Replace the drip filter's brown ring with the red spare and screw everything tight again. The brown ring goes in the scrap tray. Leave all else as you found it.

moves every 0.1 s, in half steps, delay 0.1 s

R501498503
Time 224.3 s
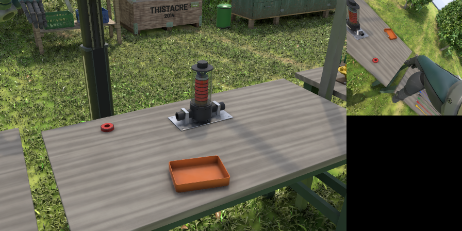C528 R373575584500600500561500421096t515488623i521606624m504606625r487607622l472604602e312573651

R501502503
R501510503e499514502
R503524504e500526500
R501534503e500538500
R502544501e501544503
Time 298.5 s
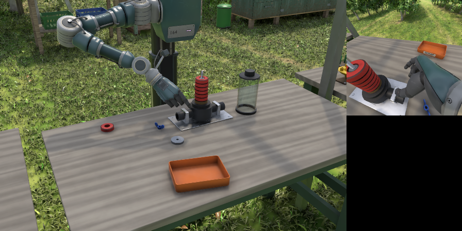C528 R513652571556577531547501412045t515505624i515588625m506543574r490540566l478539559e399586597

R536508549503488494500
R546516542
R550520539e531538475
R549518535
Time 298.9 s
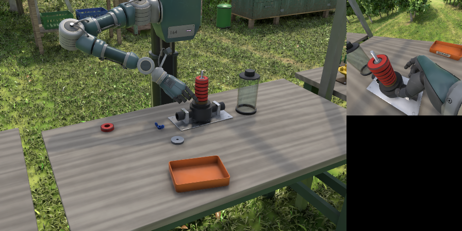C528 R520653581557573538555500417045t515505624i515588625m506543574r490540566l478539559e402590594

R540510527
R523504518
hold
hold
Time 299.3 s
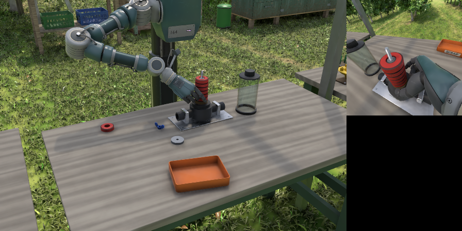C528 R528655586557573538555500417045t515505624i515588625m506543574r490540566l478539559e408597590

hold
R504500503t500505500i500493500e499508504
R507500505e501514504
Rt500505500i500494500
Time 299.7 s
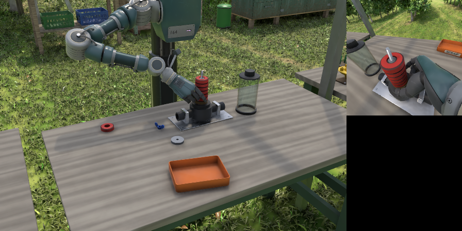C528 R529655587557573537555500417041t515508624i515585625m506543574r490540566l478539559e408598591

R503500505t500504500i500494500
Rt500504500i500495500
Ri500495500
Rt500499500i500495500
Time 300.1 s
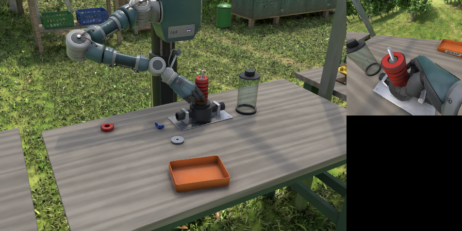C528 R529655587557573537555500417033t515512624i515577625m506543574r490540566l478539559e408599591

Rt501504500
Rt501513499i502488499m500500498r500500498l501500499
Rt501523496i502481496m500500497r500500497l501500497
Rt501524496i502479495m500500497
R502498502t502525495i503477494m500500497r500500497
R502492502502500498500i503476494m500500497r500500497l500500498
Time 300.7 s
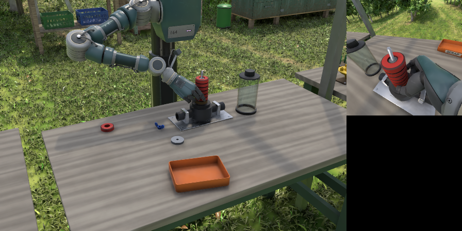C528 R529655587557573537555500417030t515514624i515575625m506544572r490540564l479539557e408599591

R500484502503500496500m500500497l500500498
R499474504m500500497r500500497l500501498
R501470504500500498500
R502478502m500500497r500501497l500501498
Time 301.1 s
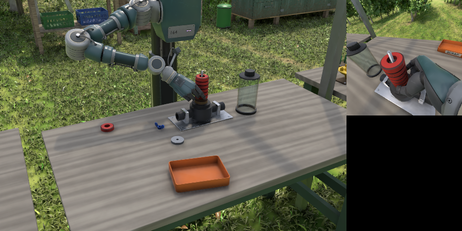C528 R529652587558572538555500416030t514515624i514575625m506544568r490540560l479540554e407598591

hold
Rm500500497r500501498l500501498
hold
hold
Rm500501499r499501499l500501499
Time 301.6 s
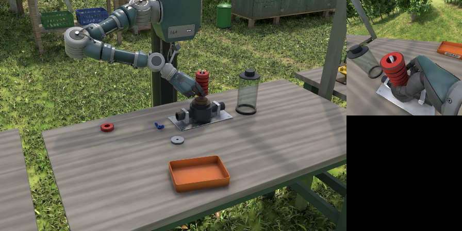C528 R529650587558571539555500417030t514515624i514575625m507544564r490541557l478541552e407597591

hold
R503498505
Rr500502499
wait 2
R502472502
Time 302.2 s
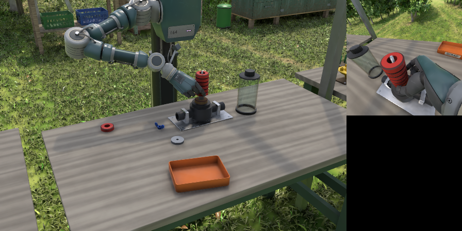C528 R529650587558571539555500416030t514515624i514575625m506545563r490543556l478542551e407597591

R502444502500500498500
R501422504
R501414504502500498500
R501410504
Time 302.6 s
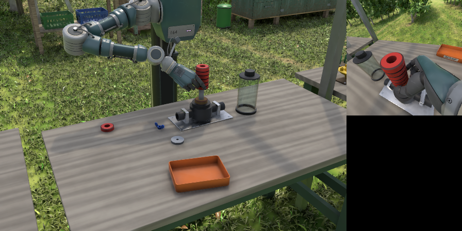C528 R529640587559571539555500416030t514515624i514575625m506545563r490543556l478542551e406592591

R504414503500500498500
R503426496500500498500
R505442485
R508462465500502498500
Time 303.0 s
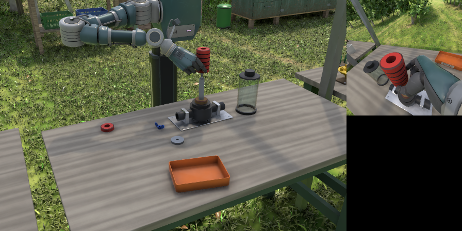C528 R529623587560570539555500416030t514515624i514575625m506545563r490543556l478542551e404585591

R511482449
R514500441500504500500
R519512444500504500500
R527530458500504500500
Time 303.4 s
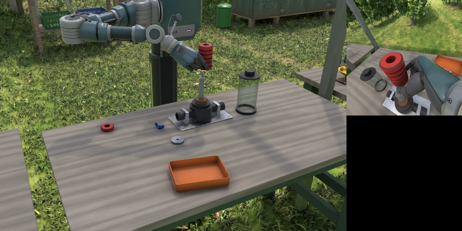C528 R531618576561570538554500416030t514515624i514575625m506545563r490543556l478542551e406583589

R536546469500504500500
R542560479500504500500
R546568479498506500500
R548570480
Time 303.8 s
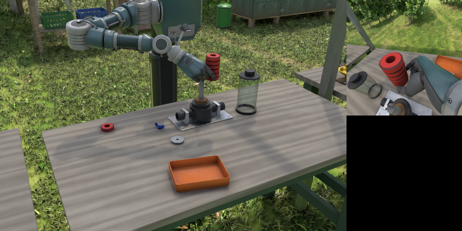C528 R538627569561569537552501414030t514515624i514575625m506545563r490543556l478542551e414587583

R548570480500504500500e551542476
R548570480500504500500e550544480
R548570482498506500500e549550486
R548570482
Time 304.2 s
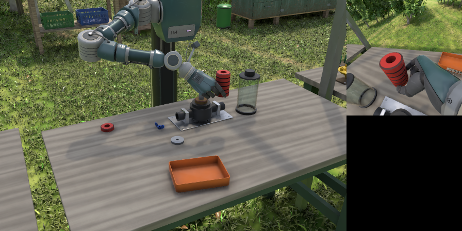C528 R549643564563569536549500413030t514515624i514575625m506545563r490543556l478542551e425597578

R548568480500504500500
R548568478500506500500
R546568479
R537568484498504500500
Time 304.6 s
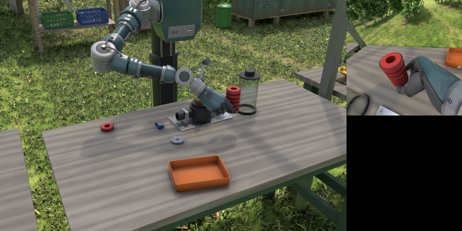C528 R559658559564569533546500411030t514515624i514575625m506545563r490543556l478542551e436608576

R526566488
R515562496
R506556499
R500542502500502500500
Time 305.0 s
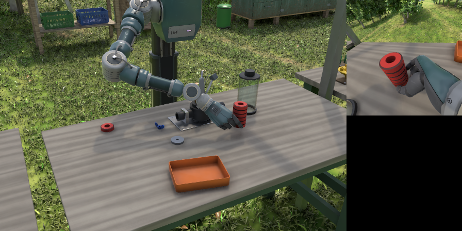C528 R565672556564569532545500411030t514515624i514575625m506545563r490543556l478542551e444617578

R500526502
R500514502
R502508502
R502504502
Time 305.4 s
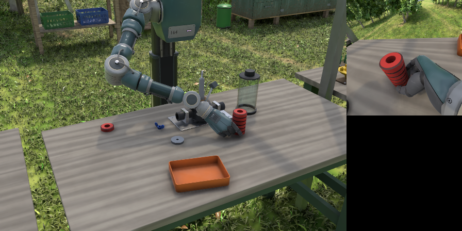C528 R565679556565569532544500410030t514515624i514575625m506545563r490543556l478542551e445621580

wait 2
Rt501512499i502488498
Rt499500500i500499500
Rt500499500i500501500
Rt500499500i500501500
Rt500498500i500502500
Rt500498500i500502500
Rt500492500i500509500m500499504r500498504l501498502
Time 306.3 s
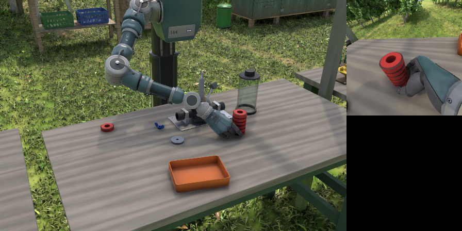C528 R565680556565569532544500410034t515512624i514578625m506545563r490543556l478542551e446622580

Ri500510500m500500506l500499502
Rt500495500m500500506r500498507l500499504
Rm500500506r500500504l500499503
R488496496t501501500i501500500m500499505r500500504l501497504
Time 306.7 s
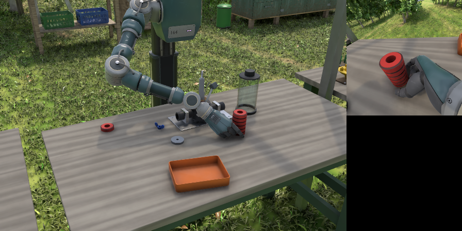C528 R565680556565569532544500410046t514505624i514587625m506544568r490541560l478541553e446622580

R466488486r500500502l501498503
R448478483498498502500m500500502r500500502l501499504
R443470490497496504500r500500502
R440462504497494508500
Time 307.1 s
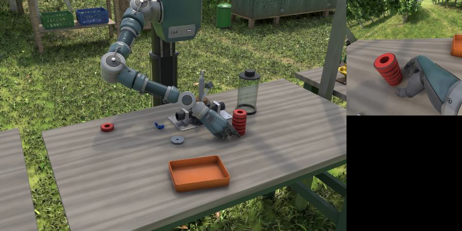C528 R559678553564570532545500410044t515506624i515588625m506543573r490541564l479539558e440617579

R436452520494490509500r500499501
R426442532492488513500e436414497
R416434539489486514500
R416430541491486517500
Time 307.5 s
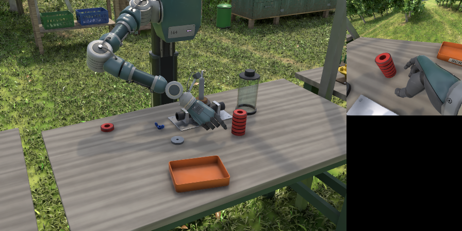C528 R544668556557575532550499413044t515506624i515588625m506544574r490540566l479539559e428604578

R420436539491484515500
R434448546491486515500
R450464558492486513500
R468480568494488513500
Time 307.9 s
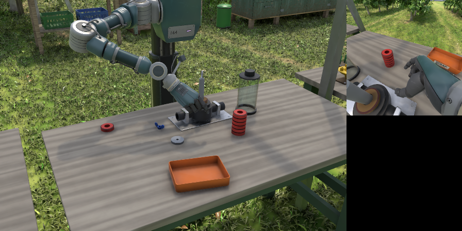C528 R527655564546583531558498419044t515506624i515588625m506544574r490540566l479539559e414587583

R484494570494490511500
R501506565496492510500
R517518556497494506500
R529524545
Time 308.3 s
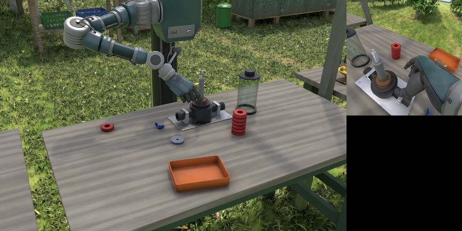C528 R522653577537588531564500423044t515506624i515588625m506544574r490540566l479539559e409586587

R534524538
R533520532
R532514530e527518482
R524506524e525510486
